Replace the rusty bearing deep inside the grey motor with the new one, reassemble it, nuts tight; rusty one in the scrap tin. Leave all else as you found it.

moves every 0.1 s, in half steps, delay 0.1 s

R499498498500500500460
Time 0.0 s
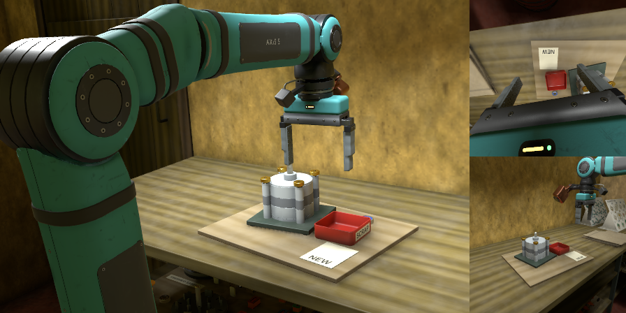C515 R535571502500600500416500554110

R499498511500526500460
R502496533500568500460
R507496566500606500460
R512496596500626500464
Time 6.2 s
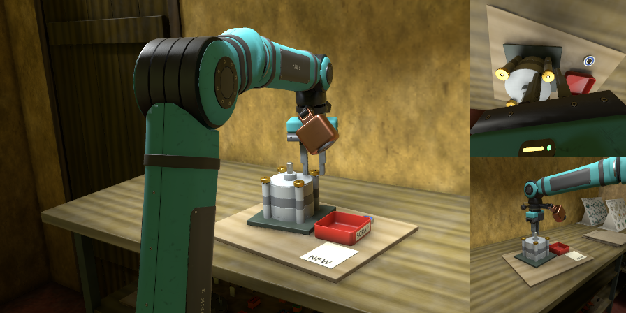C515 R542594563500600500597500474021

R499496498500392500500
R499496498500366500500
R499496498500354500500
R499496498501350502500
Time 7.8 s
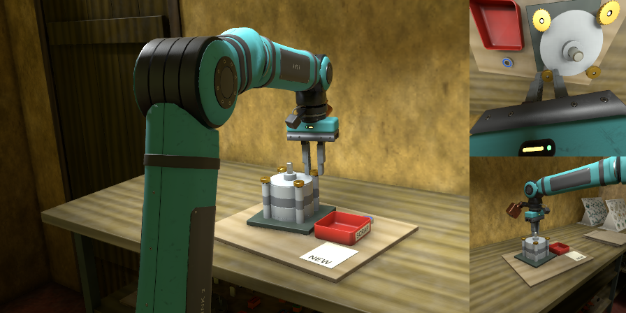C515 R542594563501600501402501521020

R499492496498348501500
R499492496498348501500
R499492496498348501500
R499492496497350500500
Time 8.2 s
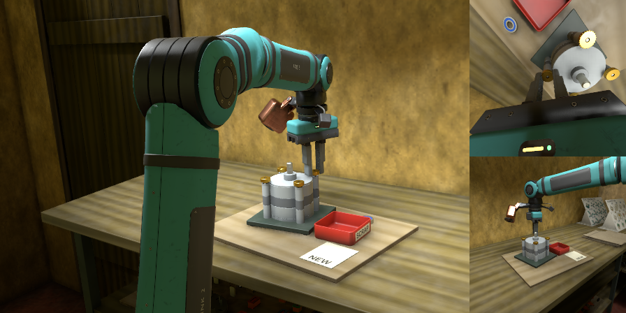C515 R542594563500600501414501450020

R499492496499350498500
R499492496499348498500
R499492496500348500500
R500492497499348498500
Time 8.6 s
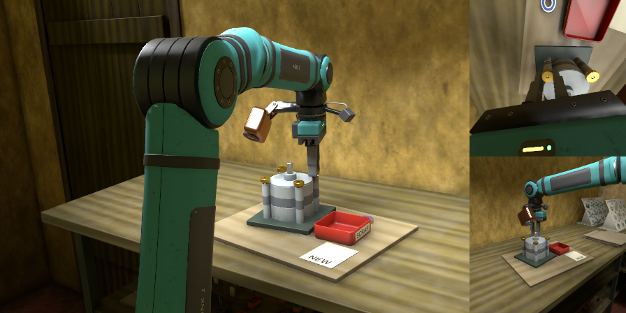C515 R541594563500600501490501401020

R500492497499348498500
R500490497499348498500
R500490497500356500500
R500490497500396500500
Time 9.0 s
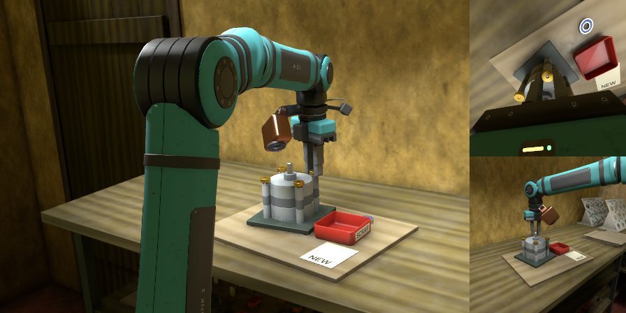C515 R541594563500600500567500425020

R499490498500440500500
hold
hold
hold
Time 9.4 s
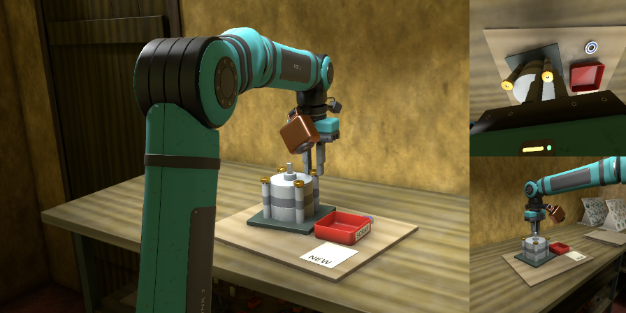C515 R541594563499600500583500445020

hold
R499494498502516499510
R499496498500536500509
R500500497500574500500
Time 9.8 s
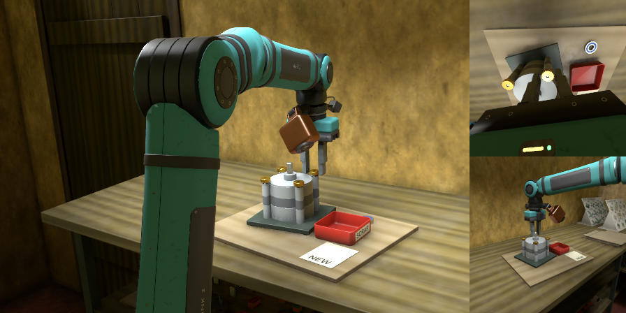C515 R541593563500600500582500442030

R502502499500610500500
R502500499500634500500
R499498498500646500500
R499498498500650500500
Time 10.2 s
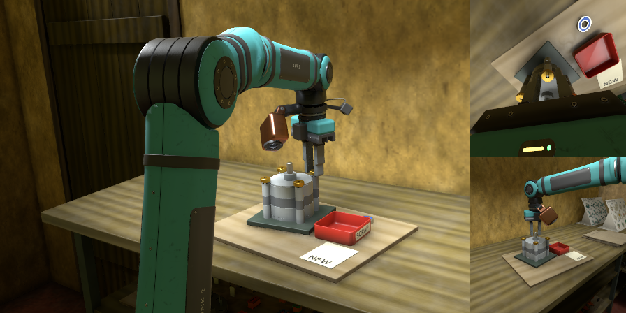C515 R541594563500600500527500404029

R500498497500652500500
R500498497500652500500
R500498497501652502500
R500498497501652502500
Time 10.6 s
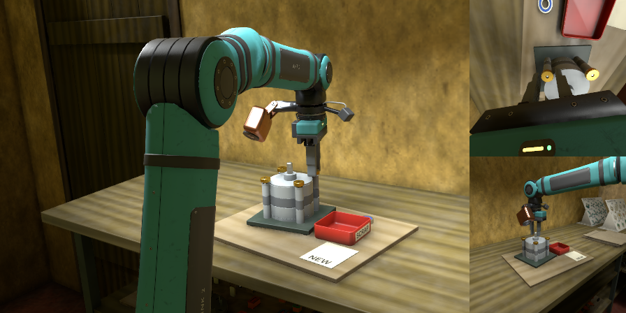C515 R541594563500600499446500416029

R500498497502650499500
R499498498502650499500
R499498498502650499500
R499498498502652499500
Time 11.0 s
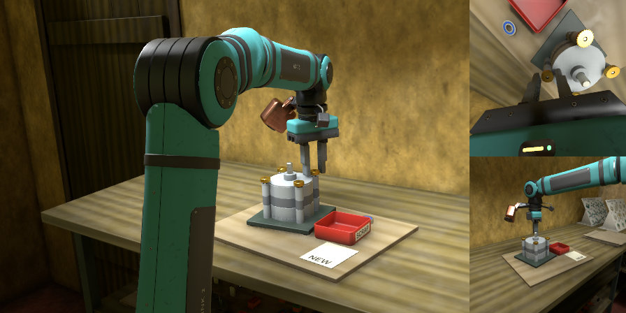C515 R541594563500600500404500473029

R500498497500652500500
R500498497500652500500
R499496498500652500500
R499496498502652499500
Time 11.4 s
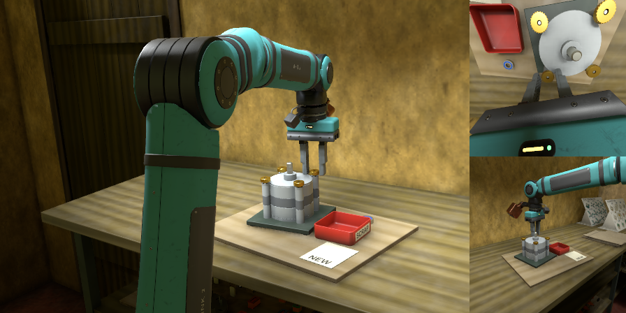C515 R542594563500600500422500562029

R499496498502652499500
R499498498500650500500
R500498497500650500500
R500498497500650500500
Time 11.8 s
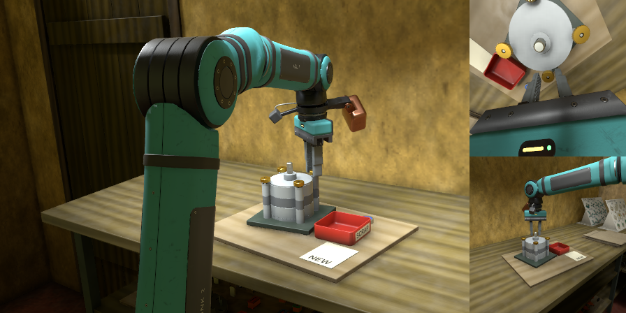C515 R541594563500600501494499600029

R500498497500652500500
R499498498500652500500
R500498500498652501500
R500498500498652501500
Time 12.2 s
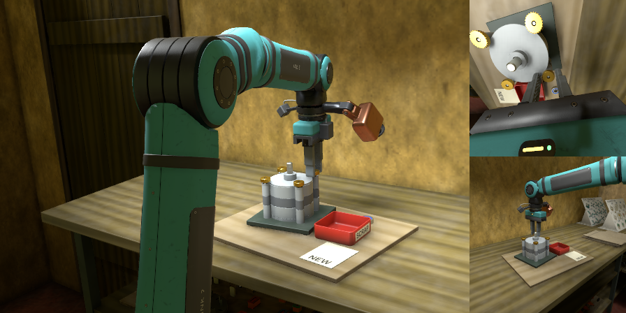C515 R541594563500600501570499571029

R499498498498652501500
R500498497498652501500
R500496497500644500500
R500496497500604500500
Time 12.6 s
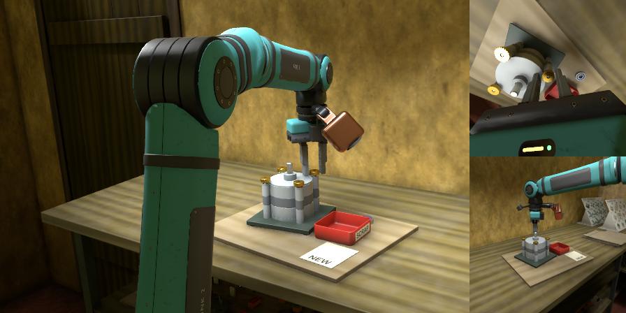C515 R541594563500600500600500496029

R499496498500560500500
R499498498
hold
hold
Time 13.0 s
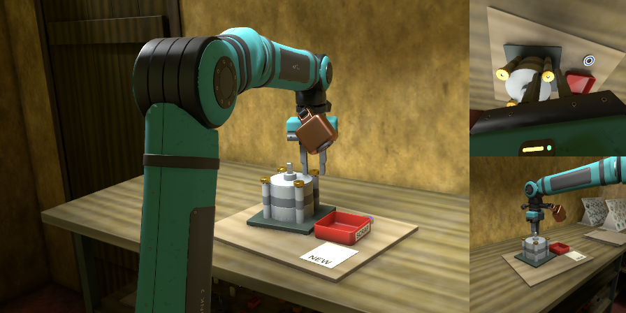C515 R541594563500600500596500471029

hold
R500498497500484500471
R500496497500464500500
R499496498500424500500
R499496498500390500500
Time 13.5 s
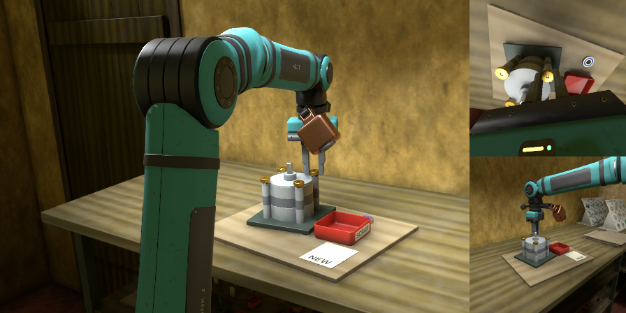C515 R542594563500600500597500477022

R499496498500366500500
R499496498500354500500
R499496498500350500500
R499496498500348500500
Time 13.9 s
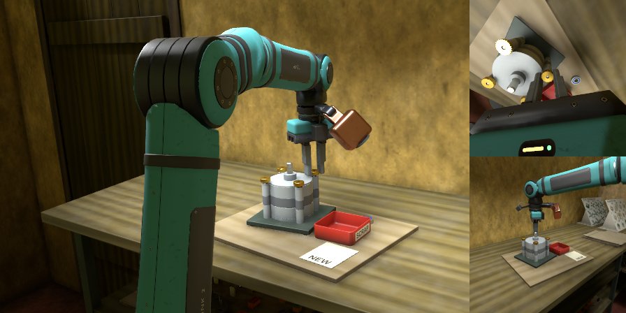C515 R542594563500600500586500550022

R499496498500348500500
R497496497500350500500
R497494497500350500500
R497494497500348500500
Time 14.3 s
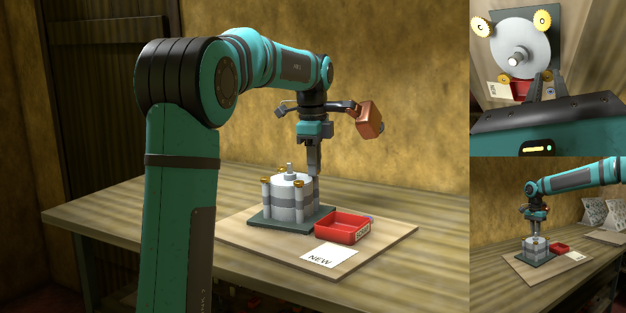C515 R542594563500600500531500595022

R497494497500348500500
R497494497500348500500
R497494497500348500500
R497494497500348500500
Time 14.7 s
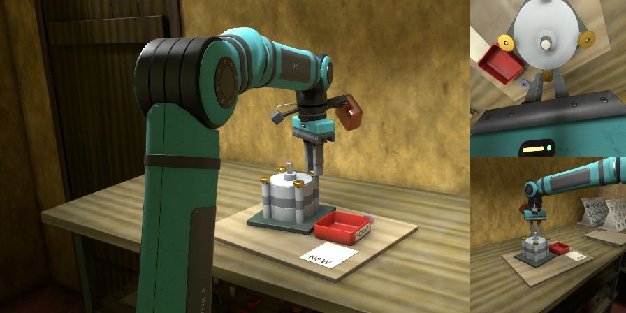C515 R542594563500600500441500581022

R497494497500348500500
R497494497500350500500
R497494497500350500500
R499494496500348500500
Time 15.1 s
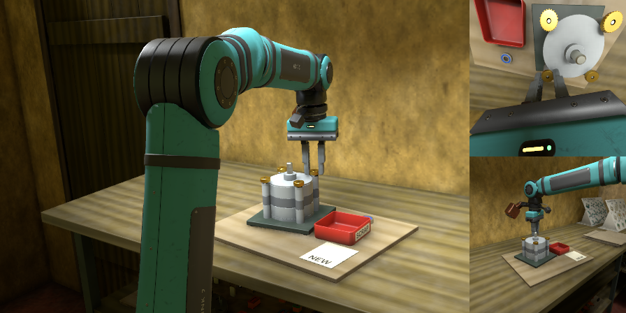C515 R542594563500600500401500510022

R499492496500348500500
R499492496500348500500
R499492496500348500500
R499492496500348500500
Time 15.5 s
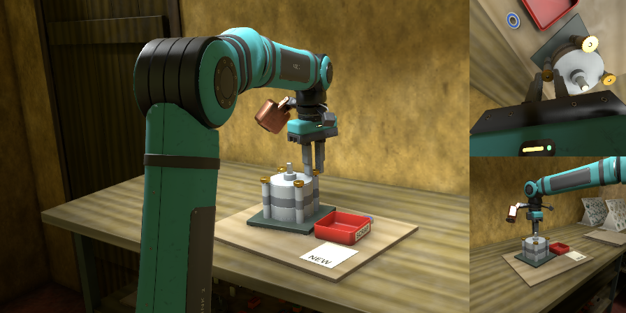C515 R541594563500600500426500433022

R499492496500348500500
R499492496500350500500
R500492497500350500500
R500492497500350500500
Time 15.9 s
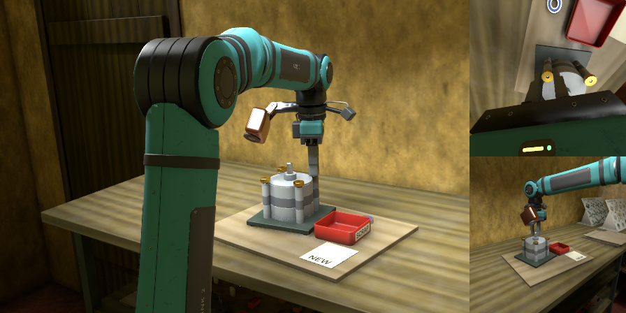C515 R541594563500600500490500401022

R500492497500348500500
R500490497500356500500
R500490497500394500500
hold
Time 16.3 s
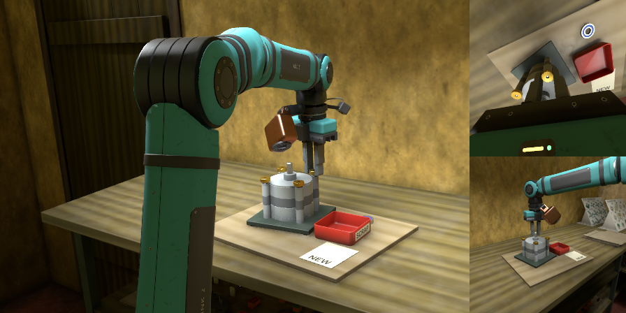C515 R541594563500600500573500431022

hold
R499492498500492500500
hold
hold
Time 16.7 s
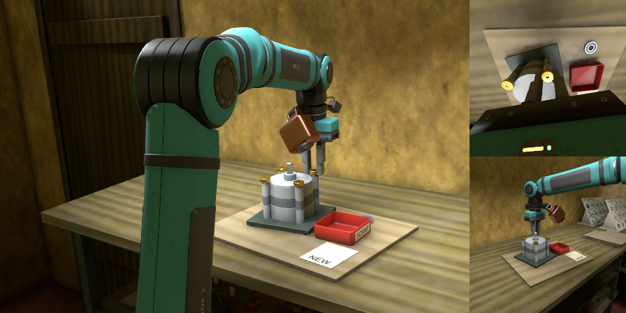C515 R541594563500600500583500445022

hold
R499494498500516500510
R499496498500536500508
R500498497500574500500
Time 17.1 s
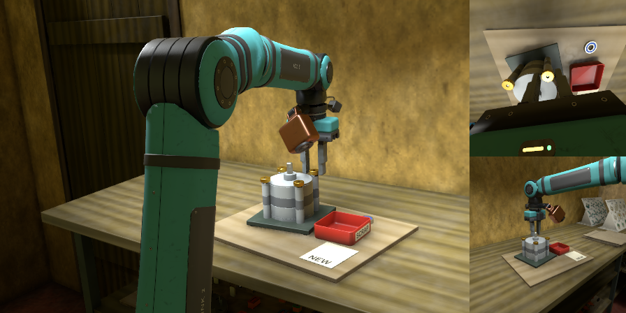C515 R541593563500600500579500439030

R502502499500608500500
R500500497500634500500
R500498497500646500500
R499498498500650500500
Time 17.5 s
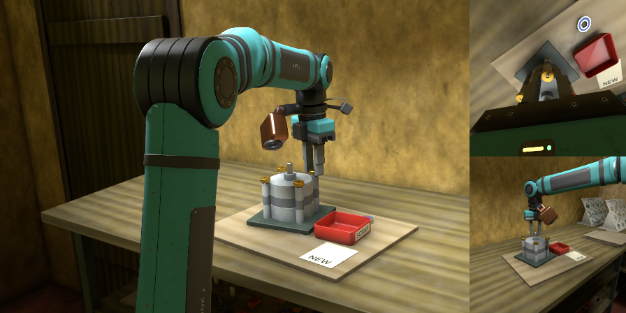C515 R541593563500600500527500404030

R499498498501652502500
R499498498503652500500
R500498497502652499500
R500498497500650500500
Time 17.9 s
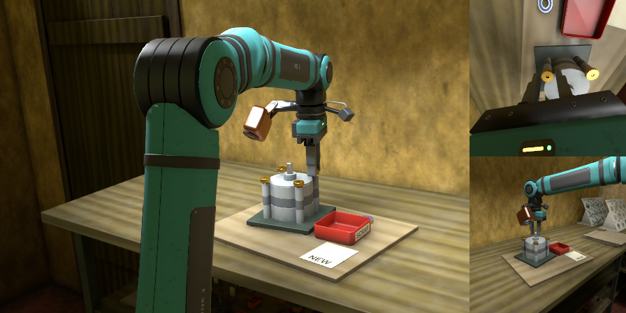C515 R541594563500600500446500416030

R500498497500650500500
R500498497500650500500
R499496498502652499500
R499498498502652499500
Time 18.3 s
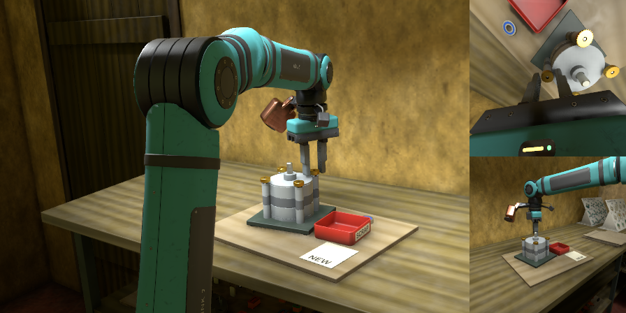C515 R541594563500600499401500483030

R499498498502652499500
R500498497502652499500
R500498497500652500500
R500496497500652500500
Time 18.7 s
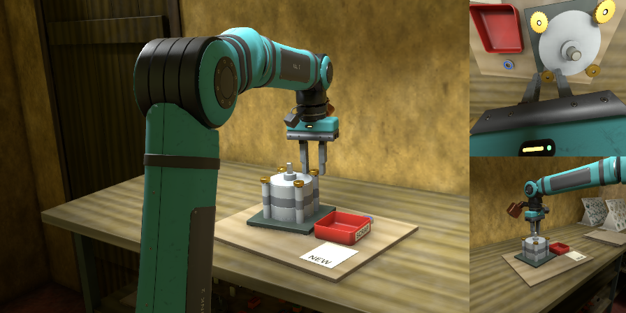C515 R541594563500600500416500554030

R499496498500650500500
R499498498500650500500
R499498498500650500500
R499498498499652498500
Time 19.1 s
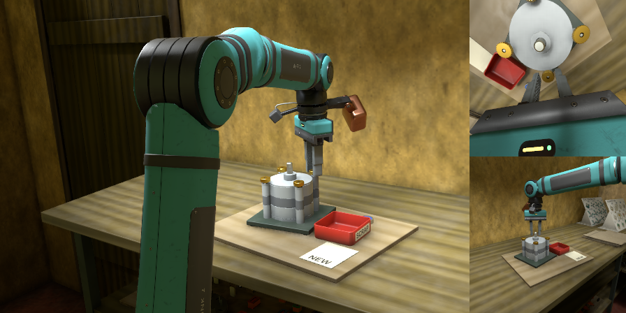C515 R541594563499600500494500600030

R500498497499652498500
R499498498499652498500
R502498499500652500500
R500496500500652500500
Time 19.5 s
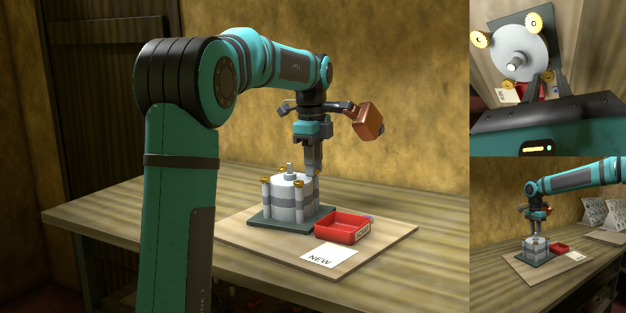C515 R541594563500600500570500571030

R502496499500652500500
R499498498500650500500
R499498498500642500500
R499498498498604501500
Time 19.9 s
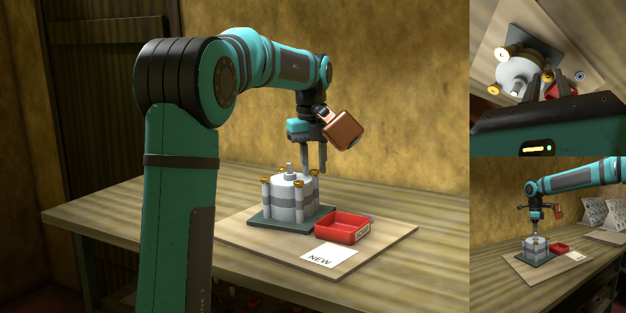C515 R541594563501600500600499497030

R500498497500560503500
hold
hold
R500496497500502500500
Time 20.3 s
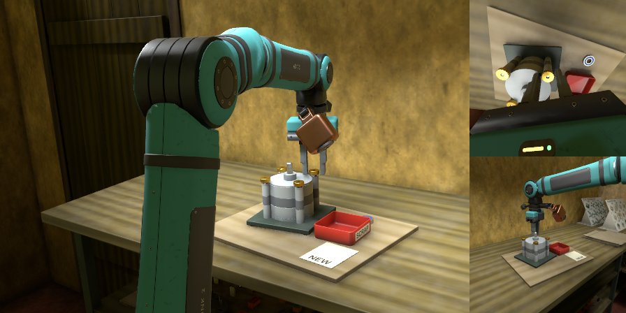C515 R541594563500600500596500471030

hold
hold
R499498498500484500470
R499498498500464500500
R499498498500426500500
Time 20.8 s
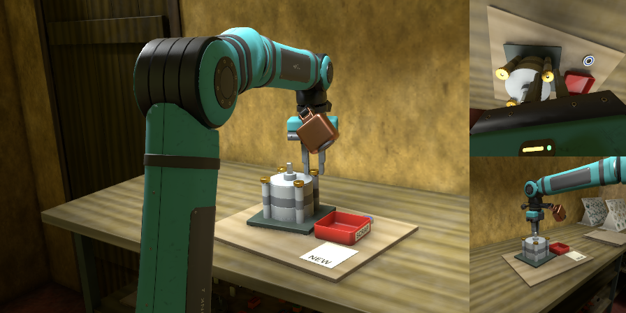C515 R542594563500600500597500477021

R499496498500390500500
R499496498500366500500
R499496498500354500500
R499496498502350499500
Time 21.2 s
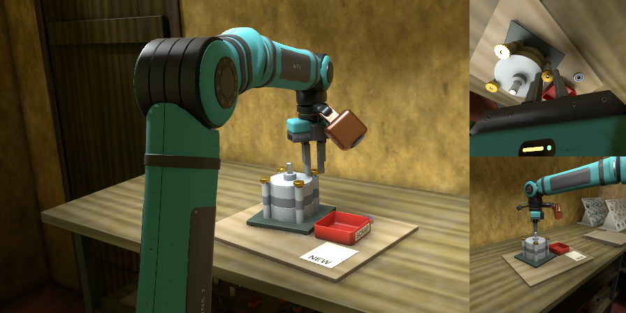C515 R542594563500600500591500541021

R499496498503348500500
R499496498501348502500
R497496497500348500500
R497496497500350500500
